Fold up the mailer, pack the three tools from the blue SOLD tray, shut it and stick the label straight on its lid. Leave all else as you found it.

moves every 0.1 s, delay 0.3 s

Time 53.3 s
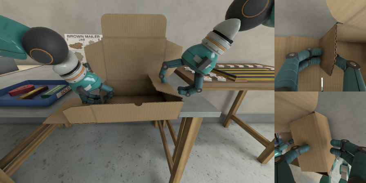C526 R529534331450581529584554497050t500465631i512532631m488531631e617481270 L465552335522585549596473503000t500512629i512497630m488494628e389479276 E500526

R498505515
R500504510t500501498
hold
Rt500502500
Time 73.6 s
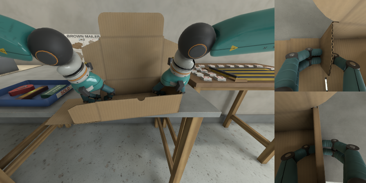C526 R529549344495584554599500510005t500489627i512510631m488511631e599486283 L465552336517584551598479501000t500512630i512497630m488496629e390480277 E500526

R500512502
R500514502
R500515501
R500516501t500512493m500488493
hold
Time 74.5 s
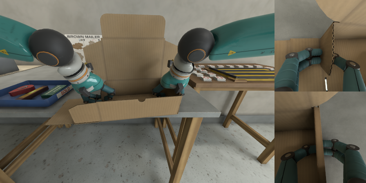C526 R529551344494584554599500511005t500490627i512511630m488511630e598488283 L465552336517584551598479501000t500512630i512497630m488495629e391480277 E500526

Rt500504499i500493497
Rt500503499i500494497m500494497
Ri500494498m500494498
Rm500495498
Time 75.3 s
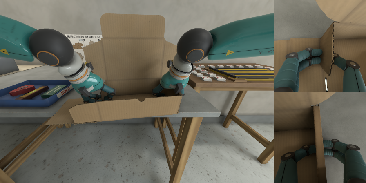C526 R529551345495585552599500510005t500490627i512511630m488512630e598488284 L465552336517584551598479501000t500512630i512497630m488495629e391480278 E500526

R500520503506500501500 L500519498
R500520503506500501500i500495498 L500519499
R500521503506500501500
hold
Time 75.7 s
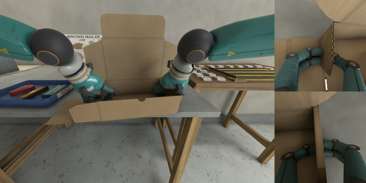C526 R529551345494584554599500510005t500489627i512511630m488512630e598488283 L465552337517585551598479501000t500512630i512497630m488495629e391480278 E500526

R500522503
hold
hold
R500523503t500503498i500494497
R500524502t500504498i500493497m500493497
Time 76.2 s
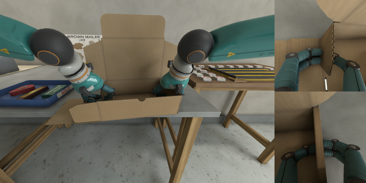C526 R529551345494584555600500510005t500490627i512511630m488512630e598488283 L465552337517585551598479501000t500512630i512497630m488495629e391480278 E500526

R500525501
R500526501
hold
hold
hold
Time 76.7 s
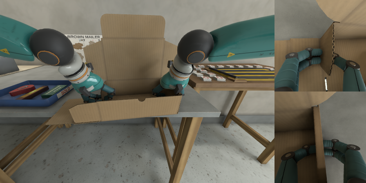C526 R529551345494584555600500510005t500490627i512511630m488512630e598488283 L465552337517585551598479501000t500512630i512497630m488495629e391480278 E500526

R500525501t500507495i500490495m500490495
Rt500511493i500487493m500487493
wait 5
R502524501 L500517499t500491495i500506497m500506497
R503523501 L500515499t500500499i500501500m500499500
L500513499t500501500i500499500m500498500
L500511499t500502500i500497500m500496500
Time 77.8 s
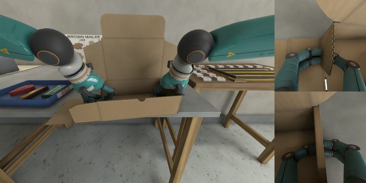C526 R529551345494584554599500510005t500490627i512511630m488512630e598488283 L465552337517585550598479501000t500512630i512497630m488495629e391480278 E500526

L500508499t500503500i500495500m500494501
L500506498t500507500i500487501m500488503
L500503498t500516499i500484500m500477503
L500499499499499499500t500518502i500480501m500468503
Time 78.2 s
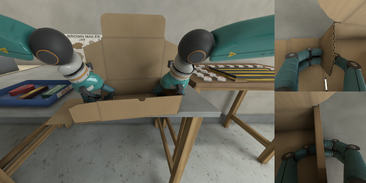C526 R529551345494584555599500510005t500490627i512511630m488512630e599488283 L465552336518585550598478502002t500515630i512496630m488495627e390480277 E500526

L502487498495494502500t500512500i500482501m500470502
L505473495492489505500t500505500m500476500e514480514
L507459488489492508500i500493500m500494500e516469516
L508455480486497509500m500505501e516466514
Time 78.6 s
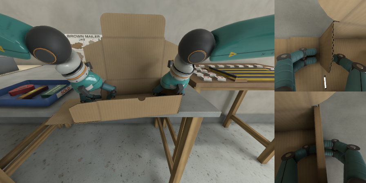C526 R530551345494584555599500510005t500490627i512511630m488512630e599488283 L465550335518585549597477504038t500531631i512478630m488473630e391478278 E500526

L520465473487497505500t500499500m500509501e521476514
L535481468491494501500
L545494466494492498500m500504500
L549500466496491497500
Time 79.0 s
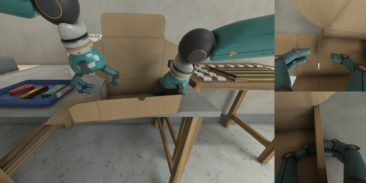C526 R530551344494584555599500510005t500490627i512511630m488512630e599488283 L468532328504593536598489516051t500533630i512468631m488463630e398466284 E500526

L549503466496490496500
L547505468497490496500
L538513477498492496500
L528522488498495497500
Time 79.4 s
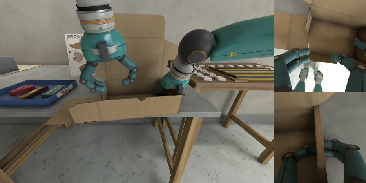C526 R530551344494584555599500510005t500490627i512511630m488512630e599488283 L487529313503595530595488529047t500533630i512468631m488468631e414468292 E500526

L518529497
L511530503
R503522501 L505523510
L501513514500500500500
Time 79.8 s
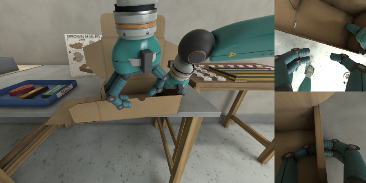C526 R529551344494584555599500510005t500490627i512511630m488512630e599488283 L502535304504596527591485539047t500533630i512468631m488468631e426475294 E500526

L500506511
hold
hold
hold
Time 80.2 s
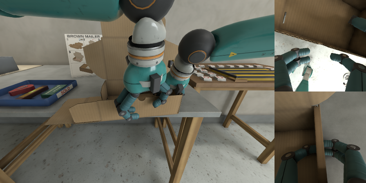C526 R530551344494584555599500510005t500490627i512511630m488512629e599488283 L504542307504596527591485539047t500533630i512468631m488468631e428478294 E500526

hold
hold
L500503502
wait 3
R503520501 L490503495495506504500
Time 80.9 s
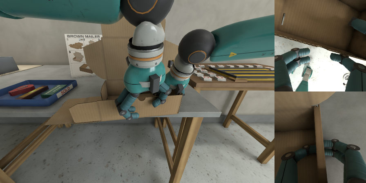C526 R530551344494584555599500510005t500490627i512511630m488512629e599488283 L504543307504596527591485539047t500533630i512468631m488468631e428478294 E500526

R503518501 L478505489490512507500
R503517501 L462506487489514507500e472490495
L451506488490513506500
L445504491491510503500
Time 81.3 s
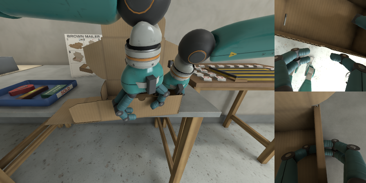C526 R529551344494584555599500510005t500490628i512511630m488512630e599488283 L500543304502598521595492531047t500533630i512468631m488468631e425477294 E500526

L445505496493507501500
L454504506495506501500
L466502515496507501500
L480501519498517502500
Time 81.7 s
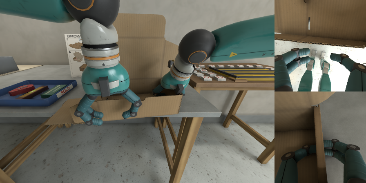C526 R530551344494583555599500510005t500490628i512511630m488512630e599488282 L477545300499600509599499517047t500533630i512468631m488468631e405474287 E500526

L490501519499529502500
L497500517499535502500
L500500514500536502500
L503501511500536503500
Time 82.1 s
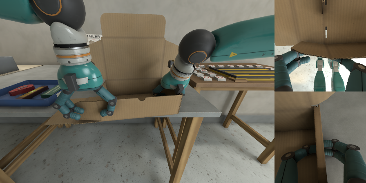C526 R530551344494583555599500510005t500490628i512511630m488512630e599488282 L467545306499600506600501492047t500533630i512468631m488468631e397471283 E500526

L506501510500536503500
L512501510499533502500
L518501509499527502500e518497510
L528502506500512501500
